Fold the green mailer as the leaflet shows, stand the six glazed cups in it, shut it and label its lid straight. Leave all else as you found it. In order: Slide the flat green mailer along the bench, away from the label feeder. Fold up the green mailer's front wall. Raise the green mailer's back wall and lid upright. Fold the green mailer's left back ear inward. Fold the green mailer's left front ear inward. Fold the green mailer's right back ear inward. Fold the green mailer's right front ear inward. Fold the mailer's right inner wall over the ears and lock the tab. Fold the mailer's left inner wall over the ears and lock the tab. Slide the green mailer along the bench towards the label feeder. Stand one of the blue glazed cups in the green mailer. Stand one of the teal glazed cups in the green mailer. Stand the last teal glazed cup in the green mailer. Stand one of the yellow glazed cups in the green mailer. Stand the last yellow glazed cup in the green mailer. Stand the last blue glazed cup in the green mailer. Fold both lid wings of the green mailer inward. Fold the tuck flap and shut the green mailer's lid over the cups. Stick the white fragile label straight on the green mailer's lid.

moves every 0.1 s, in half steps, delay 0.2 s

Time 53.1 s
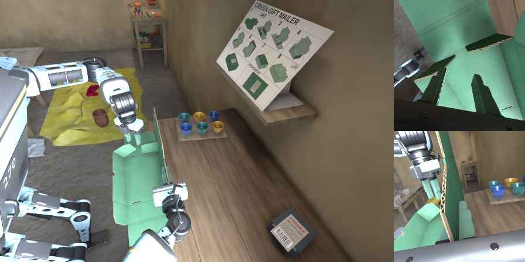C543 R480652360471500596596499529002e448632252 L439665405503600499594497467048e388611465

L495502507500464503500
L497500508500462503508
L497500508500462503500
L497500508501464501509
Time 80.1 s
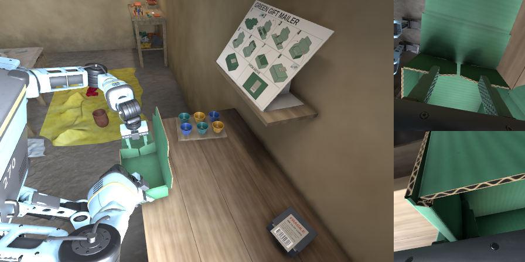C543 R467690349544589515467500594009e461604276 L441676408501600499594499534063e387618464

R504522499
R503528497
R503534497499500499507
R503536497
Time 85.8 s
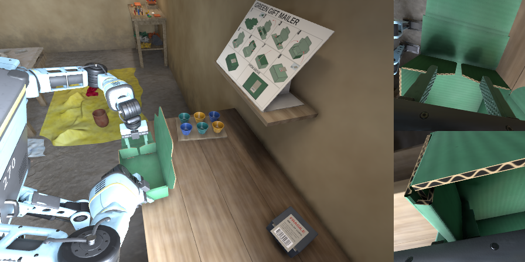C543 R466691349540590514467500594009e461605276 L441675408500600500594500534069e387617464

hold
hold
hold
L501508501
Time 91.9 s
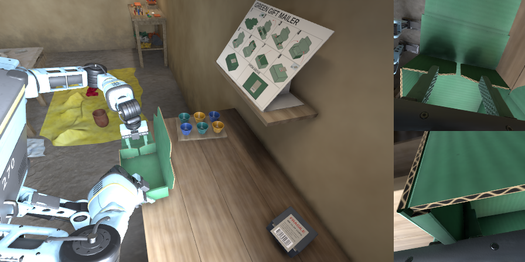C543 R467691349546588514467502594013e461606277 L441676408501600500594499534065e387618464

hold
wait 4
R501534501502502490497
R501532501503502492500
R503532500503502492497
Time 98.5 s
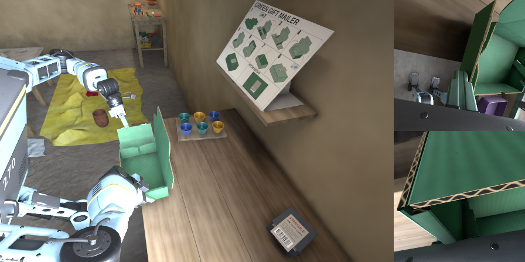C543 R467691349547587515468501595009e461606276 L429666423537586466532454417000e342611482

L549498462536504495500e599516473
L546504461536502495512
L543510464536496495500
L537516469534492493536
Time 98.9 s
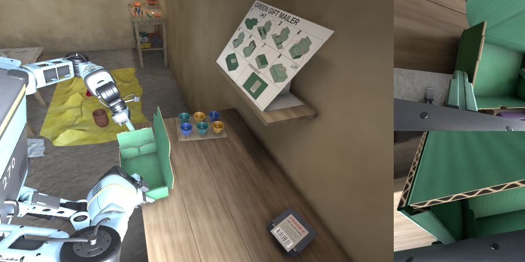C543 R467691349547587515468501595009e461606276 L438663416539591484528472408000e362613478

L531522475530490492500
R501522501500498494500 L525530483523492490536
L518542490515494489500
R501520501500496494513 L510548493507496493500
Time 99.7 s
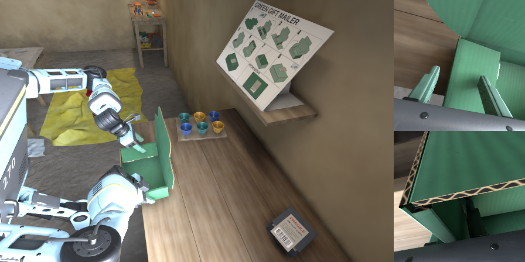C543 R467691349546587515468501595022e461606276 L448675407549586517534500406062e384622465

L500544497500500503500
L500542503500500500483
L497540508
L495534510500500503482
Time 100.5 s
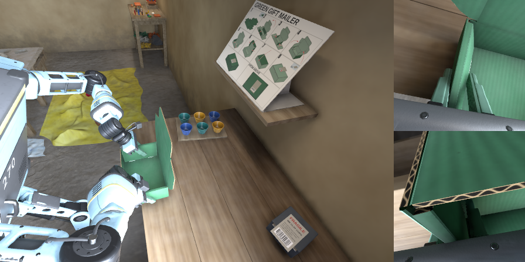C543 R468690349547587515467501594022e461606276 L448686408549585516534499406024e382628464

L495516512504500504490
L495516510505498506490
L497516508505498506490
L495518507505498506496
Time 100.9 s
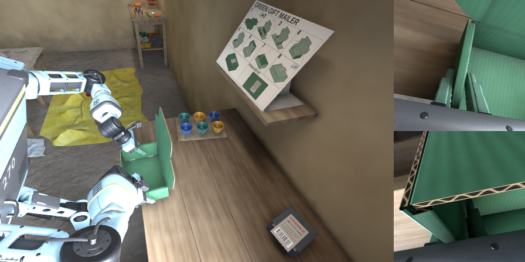C543 R468690349547587515467501594022e461606276 L448686408551585515533497406018e380627465

L498522504
L499528501
L501524504
R501502501500500500500 L501500501500500500500
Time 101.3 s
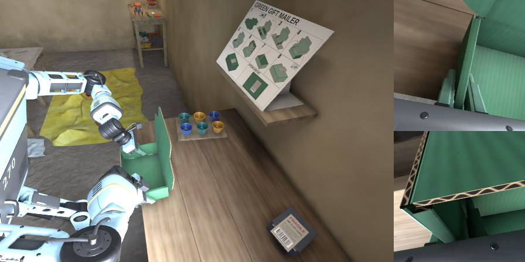C543 R467691349547587515467501594022e461606276 L447688409549586517534499406014e381628464

R501502501 L501498501
hold
hold
hold
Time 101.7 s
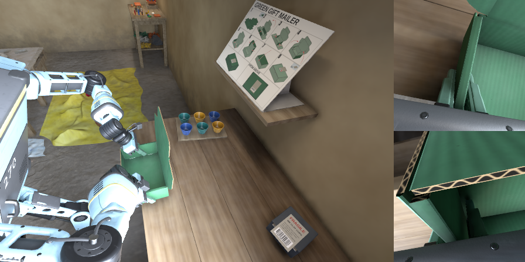C543 R468690349546588515467501594022e461606276 L448689409549586517534499406014e381628464

R500504500502500496500 L497510500501500501500
R500504500503502492500 L496520501
R500504500503502495500 L494520503
hold
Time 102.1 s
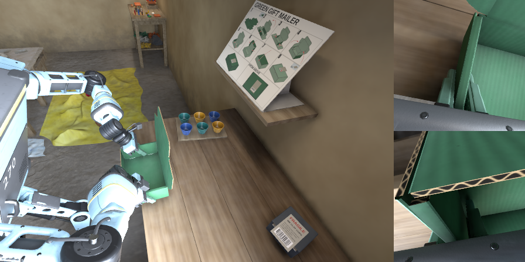C543 R468690349548586516467501594022e461606276 L448689409549585517534499406014e381628464

L497516503
hold
R500506500
hold
L500516503503498500497
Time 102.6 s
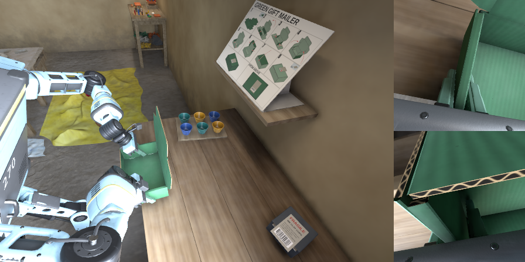C543 R468690349549586516467501595022e461606276 L447689409548586516534499406014e380629464

L500520503
L500524503
L498526504
L498528504
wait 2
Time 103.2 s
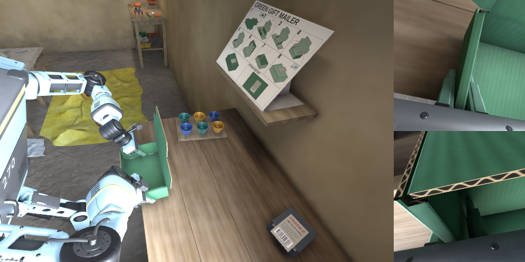C543 R468690349549586516467501595022e461606276 L447690409548586517534499406014e381629464

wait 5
L500524503503500500493
L500520503503500500493
L500516503501500499493
L499512501501498499495
L500508500501498499495
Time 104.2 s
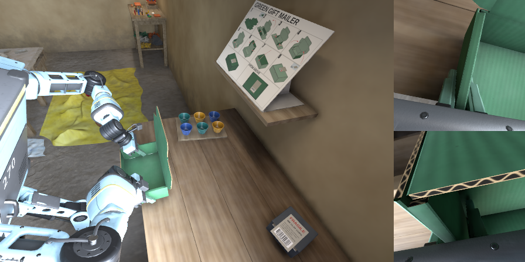C543 R468690349549586516467501595022e461606276 L447690409548586517534500406011e381629464

L500506500501498499495
hold
hold
hold
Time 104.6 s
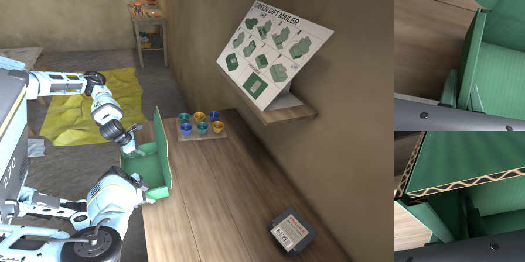C543 R468690349549586516467501595022e461606276 L447690409548586517533500406009e381629464

L501510499500498500510
L500514500501498499505
L501522501504498496500
L501528501509498495500
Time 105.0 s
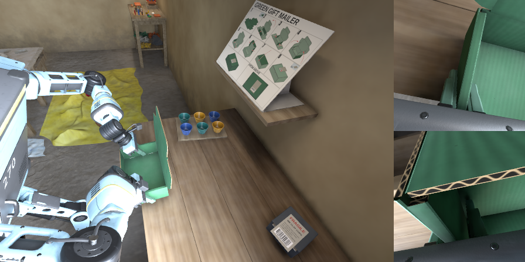C543 R468690349549585516467501595022e461606276 L447690409548586517533500406016e381629464

L501532501
L503534500506498497500
L504534502
hold
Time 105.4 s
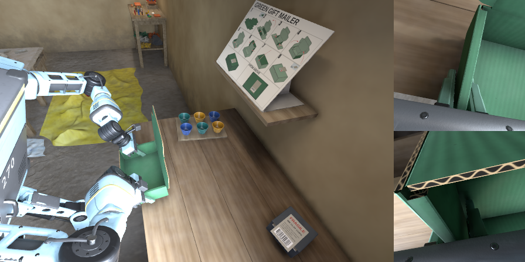C543 R467690349549585516467501595022e461606276 L446690409549585519533502406014e381629464

hold
R501506499500498500500 L500526503500498500500
R500506497500498500478 L494520503496498504486
R499506496500498500500 L494518503
hold
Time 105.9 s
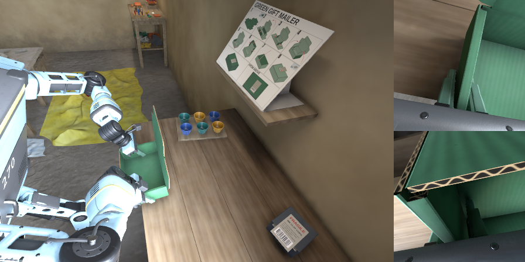C543 R467690349549585517467500594022e461606276 L446690409548586518533502406014e381629464

hold
R499506499 L500514503
R502494493 L503504497
R504484486500498500500 L508492491501500499500
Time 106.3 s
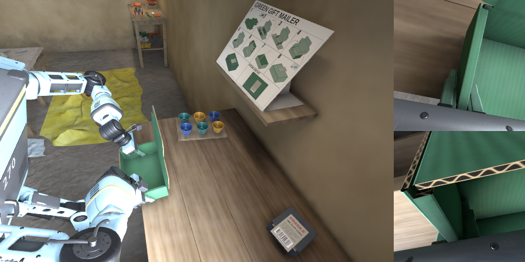C543 R467690349549585517467501594009e461606275 L446690409547587517533500406009e380629464

R510484475503500500500 L518490481501502499500
R510492469501502501500 L522496477
R508498479501500501500 L516502485501502501500
R502498493
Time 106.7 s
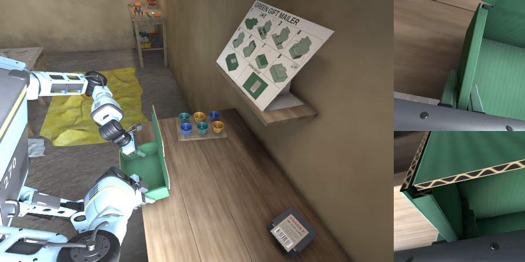C543 R469688346550585516468501595009e460605272 L448689406548586516532500405009e383629463

hold
hold
B501500499
L501504504503498500500 B508502493
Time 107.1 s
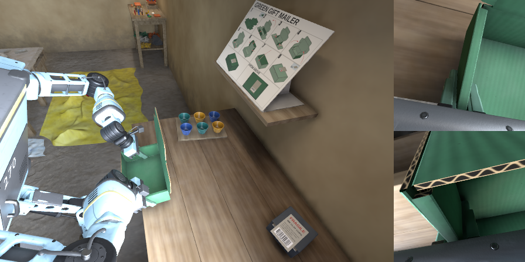C543 R470687343550585515470501595009e460604270 L450689404548586515531500405009e385629461

L501504504 B522504482
B538507471
B550508462
B555509457
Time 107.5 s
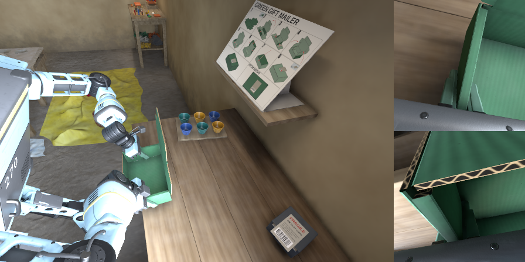C543 R472687342551585514472501596009e462604269 L454688403549586515529500404009e391629462

B553509458
B546508463
B535506472
B520503483
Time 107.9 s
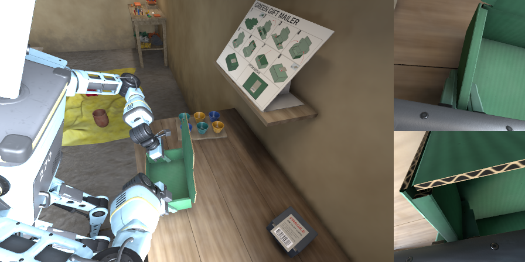C543 R494688337551586507484501599009e473604266 L482689400549587509517500401009e426629465

hold
hold
hold
hold
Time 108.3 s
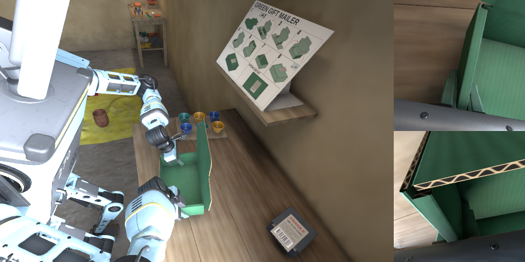C543 R503688333551586505489501599009e478604263 L496689397549587506511500401009e443629465

hold
hold
hold
R500510500500500500500 L500510500500500500500
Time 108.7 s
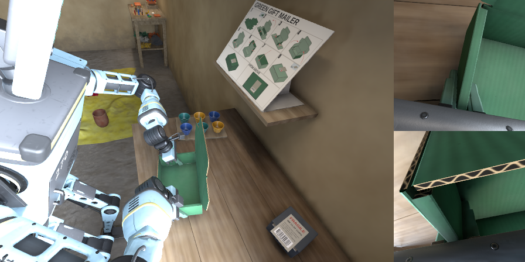C543 R502688333552585505489501599009e478604263 L494689396550587506511500401009e442629465

R500520500500500500517 L500520500500500500517
R500516500 L500522500
hold
R501500499500500500500 L503500500500500500500
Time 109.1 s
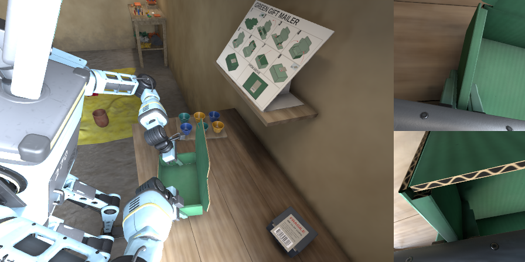C543 R502689333551586504490501599014e478605263 L494689396549587506511500401009e442629465

L503500500500500500500
L503500500500500497494
hold
hold
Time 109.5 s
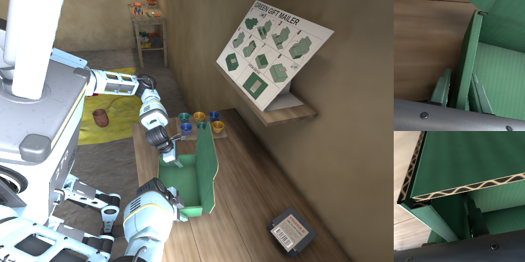C543 R502690333551586504489501599026e478605263 L494690396547588505511500401026e442629465

R499476501 L500478500500500500506
R499452501 L501454501
R501438501 L501438501
R497442497501502501503 L496442501500498500500
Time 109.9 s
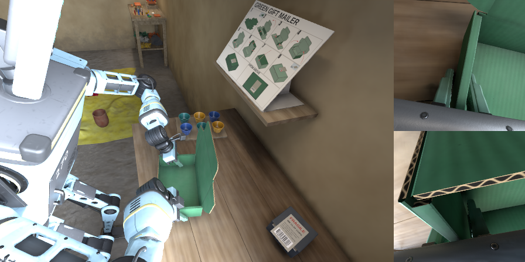C543 R502689333551586504489501599026e478604263 L494690396548588505511500401020e442629465

R486440488507510510500 L488438508494486503500
R478440479513520518504 L475438517488474508503
R481454476519522521500 L472452528482470510500
R489472475523520522500 L477470537481470512500
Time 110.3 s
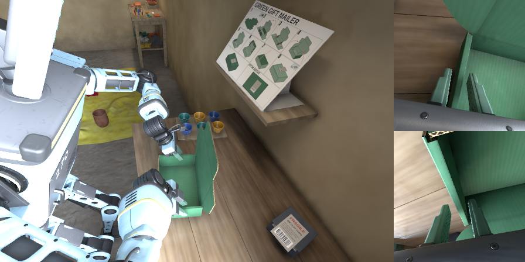C543 R501675332549587505492499600029e477596259 L493675397547588505515498401026e443623467

R497486476524516521500 L482484546481472512500
R500490476526516520504e465498443 L483488547480472510500
R500492476527516521500 L483490547481472509500
R501492477527516521503 L485492549481472509500
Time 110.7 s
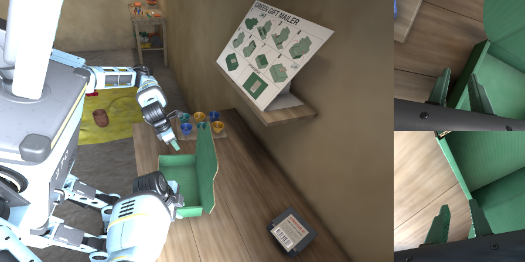C543 R498667327536592513509483598031e470594247 L488667405539592502537487408029e437620475

R501492477527516521500 L486492550480472510500
R501492477527514521500 L486492550480472510500
R503490476526514520500 L485490549480470510500
R501490475526516520505 L486492547481470509503
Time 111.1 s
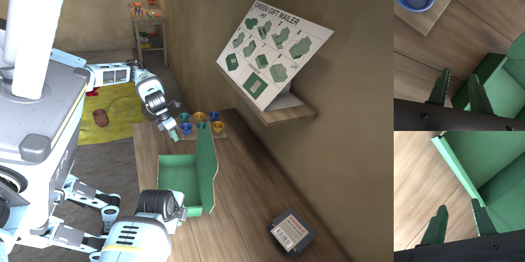C543 R498666322525593527522468592038e462595235 L485666414533594497554478419029e427618484

R501488477527516521500 L490494549483470508500
R501490477526516523500 L493496549484470506500
R504490478526514523500 L497500548488468505500
R505490479526514523504 L502504547491468505500
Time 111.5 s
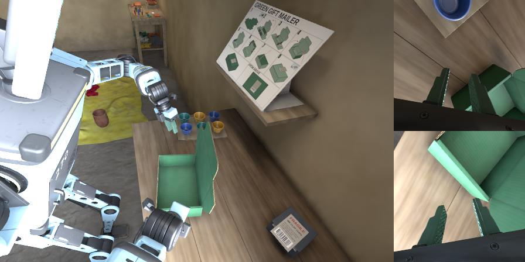C543 R498663317514588545540454579043e454597227 L482664426528595489574471439032e416615490

R508490482526514523500 L507506547494466503500
R508490485526514523500 L512508546497464500500
R511490488524514524500 L513510547500464500500
R512492489523514525500 L516512548500464500500
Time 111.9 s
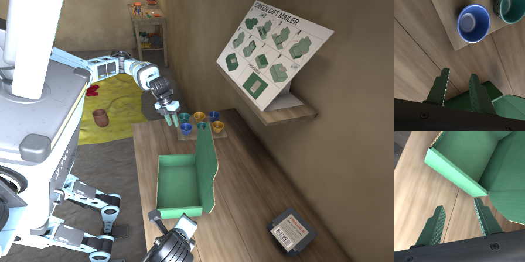C543 R499661312507581558555448566047e448600222 L482664435528595488586470458032e408613493

R513492494523512525500e501506501 L516512548500464500500
R516492497523512525503 L513512545500466500500
R520492498523510525500 L508508527500480500500
R520494498523510528500
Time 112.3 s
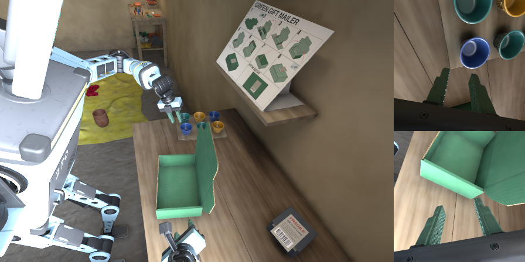C543 R502659310499568573572450548047e446602221 L485666446530595496594469487032e406612494

R521494503523510528500
R524496506521510529500
R525496507521508529500
R525494507521508529500
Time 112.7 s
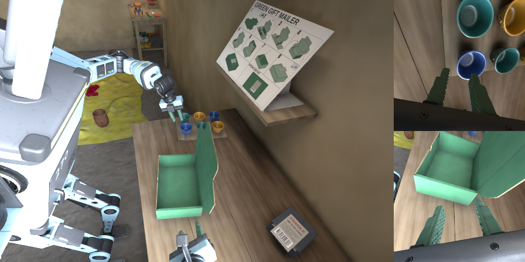C543 R506657309493554584584459534047e448606223 L486667450531595498595469495032e405612494

R527494506521508529500
R527496506520508531500
R528496507520508531500
R528494507521508529500
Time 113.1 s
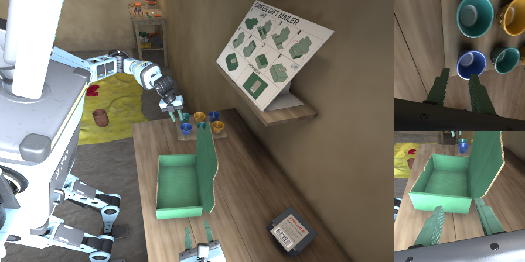C543 R512656311488538592594474523050e453611228 L486667450531595498595469495032e405612494

R528494507521508529500 L500500500500498500500
R527494506520508528500
R517498504512506516500
R506500500
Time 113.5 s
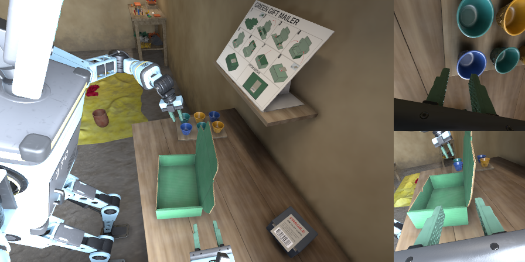C543 R518655312487520597599493515050e458616234 L486667450531595498595469495032e406612494

hold
R500500500500500500500
hold
hold
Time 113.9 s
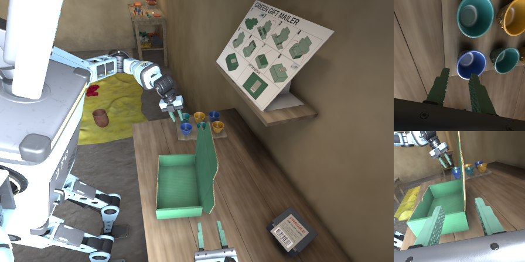C543 R520655312488514598599500512050e459619236 L486667450531595498595469496032e406613494

hold
R499500499 L497498500
hold
R499500499
hold
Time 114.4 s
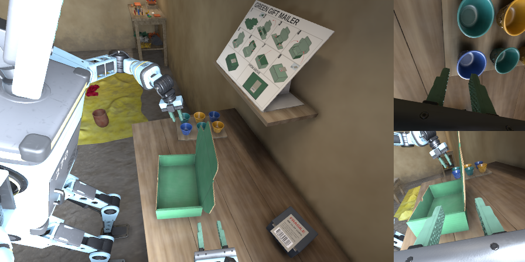C543 R520655312488514598599500512050e459619236 L486667450531595498595469496032e405612494

hold
L510540499500502500500e507510496
L520580501500504500488e518524490
L521584500
L517558498
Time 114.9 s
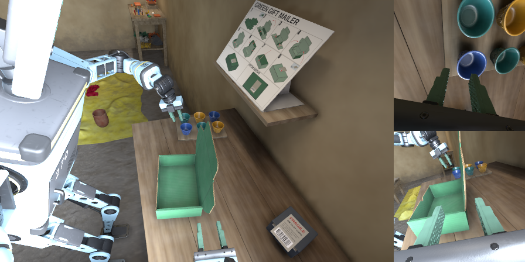C543 R520655312488514598599500512050e459618236 L486670450531595498595469495032e406613494

L510530499
hold
hold
L500500500500500500480
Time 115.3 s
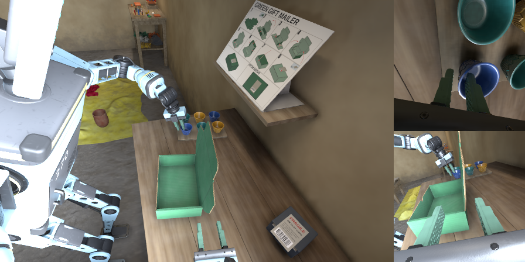C543 R520655312488514598599500512050e459619236 L490683449530595498595469494020e409618492

L500500500
hold
hold
L500492500
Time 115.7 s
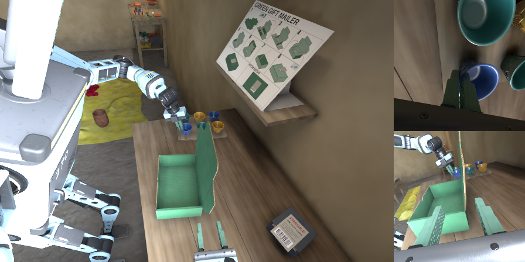C543 R520655312488514598599500512050e459619236 L490683450531595498595469494004e409618492

L500456500
L500418497500502500500
L497414481500506500500
L494430460500510500500
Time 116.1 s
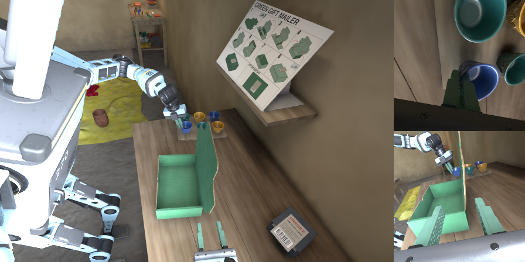C543 R520655312488514598599500512050e459619236 L490677450531595498595469494003e409617492

L490458431500516500500
R500500500 L485480409500522500500
L483490400500524500500e547514477
L484492396500526500500e554512473
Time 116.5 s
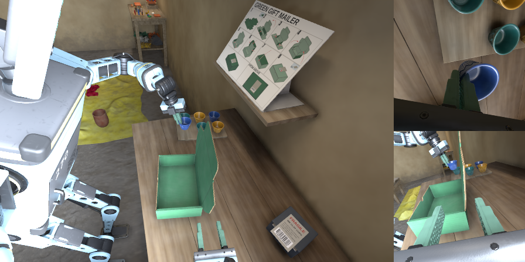C543 R520655312488514598599500512050e459619236 L488665439530595495594469485003e412614492

Re503494500 L490494396500524500500
L499498397500520500500
L510498397500518500500
L518500398497516500500
